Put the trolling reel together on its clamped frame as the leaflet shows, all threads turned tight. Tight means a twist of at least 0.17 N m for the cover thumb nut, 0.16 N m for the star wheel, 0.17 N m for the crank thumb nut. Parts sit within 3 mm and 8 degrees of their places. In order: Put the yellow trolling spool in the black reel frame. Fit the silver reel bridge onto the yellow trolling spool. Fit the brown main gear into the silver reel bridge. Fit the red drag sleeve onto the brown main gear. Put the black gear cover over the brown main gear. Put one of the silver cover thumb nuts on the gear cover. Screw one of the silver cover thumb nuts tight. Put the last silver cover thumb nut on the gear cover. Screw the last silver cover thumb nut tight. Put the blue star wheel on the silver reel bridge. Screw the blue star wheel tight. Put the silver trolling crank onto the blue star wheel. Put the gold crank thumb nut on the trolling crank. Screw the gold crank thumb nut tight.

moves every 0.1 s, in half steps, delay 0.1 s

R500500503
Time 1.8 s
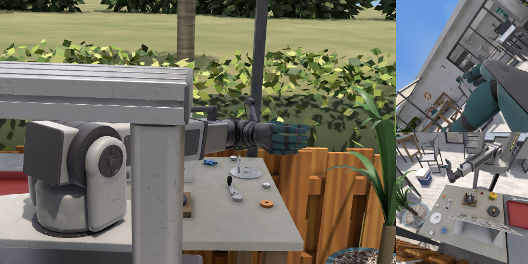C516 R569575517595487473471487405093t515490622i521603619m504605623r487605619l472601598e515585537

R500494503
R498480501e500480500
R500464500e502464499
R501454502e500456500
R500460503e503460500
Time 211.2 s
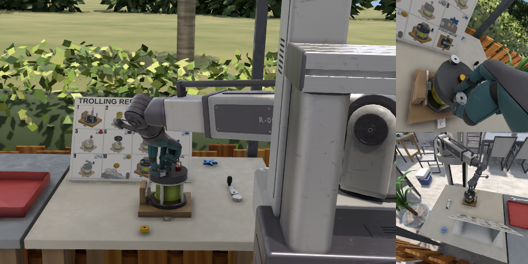C516 R479618554499600500562501578017t515531622i523561623m507565623r492528565l483531557e485565516

R504500502499560498500t496501499i500502500m500500499
R503500503499510498500t499500499i500502500l500500501
R501500502499452498500m500501500
R500498500499410498500t501497500i500504500m500504500
R500498500500392500500t503493500i500506499m500507500r500500503l500501504
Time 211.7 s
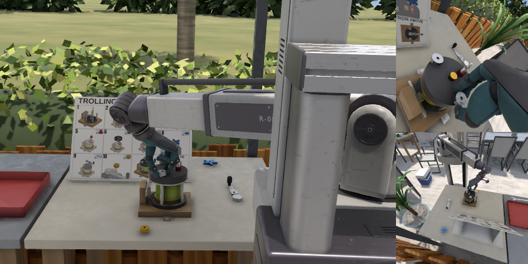C516 R479618554500600500587500549021t508529621i524564623m506566622r492528567l483530558e478565521

R500498500498388501500t505495501i500506500m500505501l500500505
R502498499500390500500m500502501r500500503l500500506
R502498499501390502500t503500500m500499500r499501503l500501507
R502498499500390503500t502501500m500499500r499501503
R503496500500392503500r500501503l500502505
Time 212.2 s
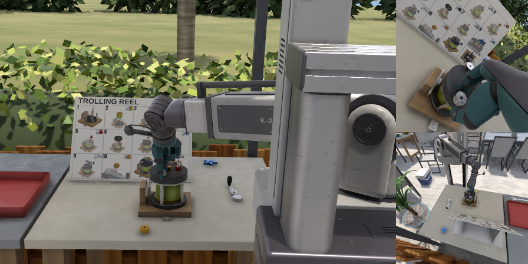C516 R479619553502600499495501600033t513523622i524571623m507572623r492529572l482530565e503564511

R503496503500398503500r500501503
R504498505500404503500r500501502
R504498505500402503500l500501502
R503498503500402503500i500498500m500499500r500501501
R503498503500398503500t500503500i500494500m500496500
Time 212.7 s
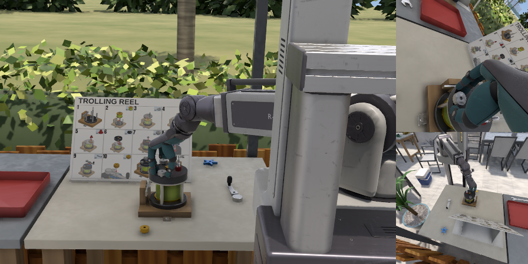C516 R479618553503600499421502561032t515524622i524571623m507571623r492531577l482532569e520564523

R501498504497392503500t500507500i500494500m500492500
R501498504496390501500t500510500i500493499m500490500
R501498504497392503500t500506500i500494499m500495500
R501498504497422503500t500502499i500498499m500499499
Rt501516494i498493499m499493497r500499497l501499498
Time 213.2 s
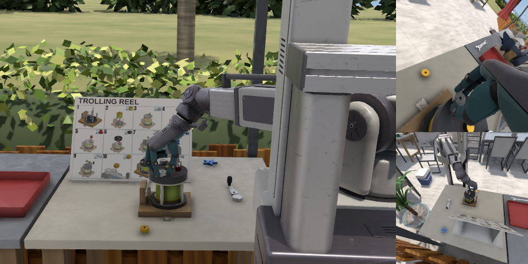C516 R479618553502600501406502467019t516529623i524563623m507563623r492531578l482533570e516565547

R501498502499524498500t502529487i497486496m499487494r500499496l501499496
R500498500500576500500t503535482i497481494m499483492r500499496l502499496
R500498500501602502500r500499496l502499496
R500498503501608502500t507535483m499483492r500499496l501500496
R501498504501606502500t511533484i497486495r500499496l501499496
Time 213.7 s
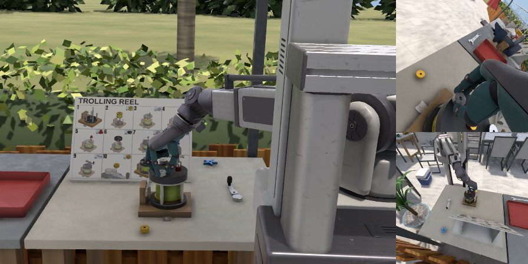C516 R479618553501600500400501490015t509531621i524559622m506563623r492530574l483531566e520565539

R500498503503602500500t514527488i497489497m499484493r500499496l501499496
R498498504503598500500t517525489r500499496l501500496
R500496500501598502500t518523490m500487494r500499496l500500497
R500496500503598500500t519518494i496491498m501493497r500499496l500500498
R500498500502602499500t517513496i497493498m501495498r500500496l500500498
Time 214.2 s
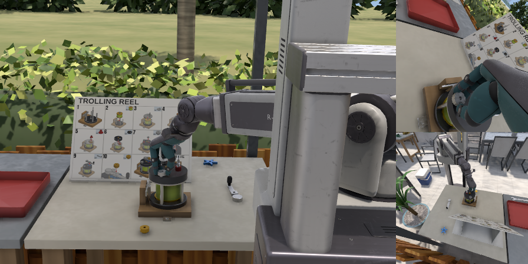C516 R479618554501600499435501576012t505533620i525559622m505561622r492529568l484531559e517564518

R499498498502608499500t516509498i497495499m501496499
R497500500502610499500t515509498m500497499r500500497l500501499
R500500503502610499500m500494498
R505500503500612497500t505514496m499490496r499501498
R507500502499610496500t502517493i499493498m499485493l501500501
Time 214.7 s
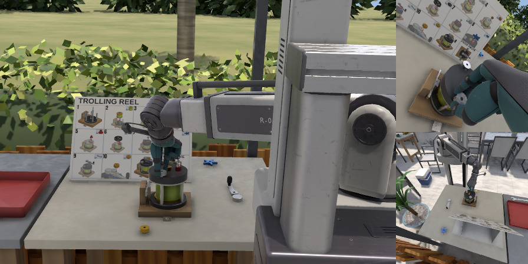C516 R478618554499600500529500596014t519532621i523558622m506565624r492528565l483531556e495565512

R508500501497612497500t500516493m499483492
R509500498497596497500t498510496i499496499m500490496r500500499l500500501
R507500496497556497500t499501500i500501500m500498499l499500500
Rt499497501i500504501m500501500r500499500l500500499
Rt499497501i500504501m500501500l501500500
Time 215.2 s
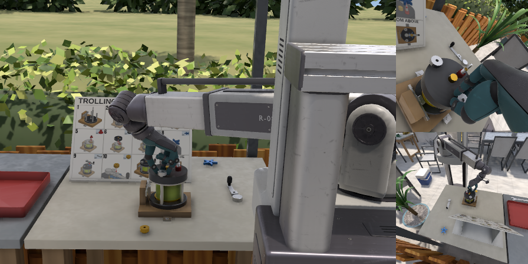C516 R479618555500600501590500543009t521536620i523554621m506565623r492529564l483531556e476565525

Ri500503501m500501500l501500500
Rt498498500i500501500
Rt498496500i499503500m499504500r500501500
Rt496491500i500510500m500506499r500501505l500500502
Rt494490500i500515500m500504499l500500508
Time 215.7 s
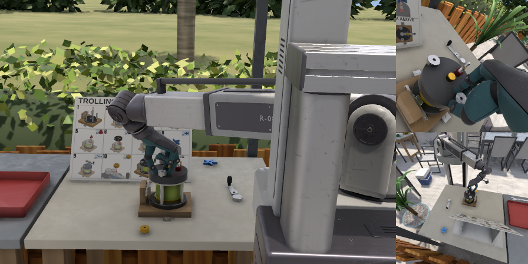C516 R479618554500600501592500540019t521530621i524561623m506568624r492528565l483531556e475565525

Rt496494501i500510500r499502509l499501511
Rt497500501i500502500r500501505l499501508
Ri500497500r500501503l500501506
Rr500501503l500500504
Rl500501504
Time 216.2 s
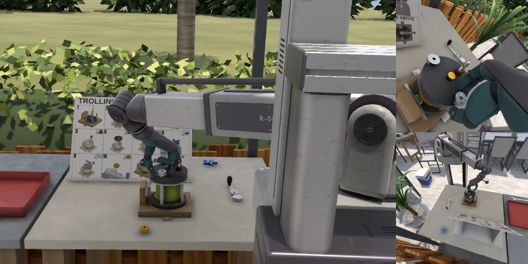C516 R479618554500600500592500540033t515523622i523572623m506572623r492530574l482532567e475565525

Rr499501502
hold
hold
R501500502500456500500
R500498500500410500500
R502498499500392500500
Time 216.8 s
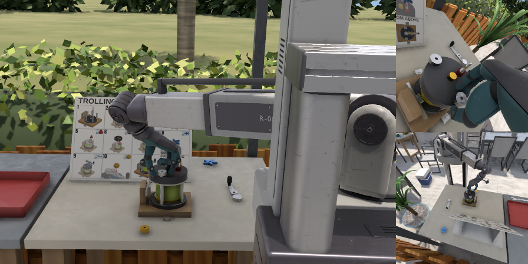C516 R479618554500600500590500544032t515524622i523571623m506572623r491532578l481532570e477565522

R502498499500390500500
R502498499500390500500
R502498499501390502500t500503499i500499500m500499500
R502498499500390503500t500506499i500496500m500495500
R503498500500392503500t500509500i500492500m500492500
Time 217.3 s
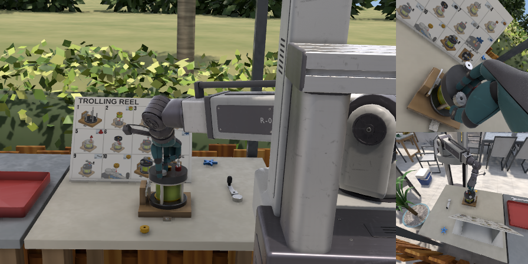C516 R479618554502600499501501600031t515525622i523571623m506571623r491532578l481532570e501565511

R504498502500398503500t500509500i500490499m500490500
R504496502501404504500t500498500i500495500m500495500
R503496503501434504500t499502499m500499500
Rt500517494i499494499m500493497r500499498l501499499
R501500502498522501500t502531486i498487496m499487493r501499496l502499496
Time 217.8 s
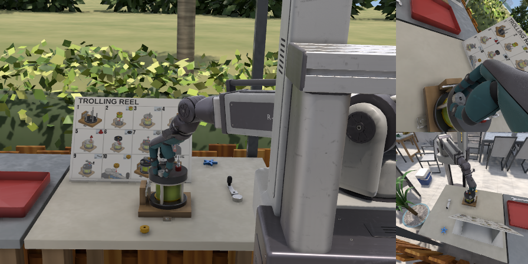C516 R479618553501600500426501568020t516528623i524563623m506564624r491532578l481532570e519564520

R501500502498566501500t503536482i497484495m499483492
R500500503500590500500t504534483m499484492r500499496l502500496
R501500504500602500500m500483492r500499496l501499496
R502498506502610499500t510532484r500499496l501499496
R505498506502610499500t512530486i498489496r500499496l501499496
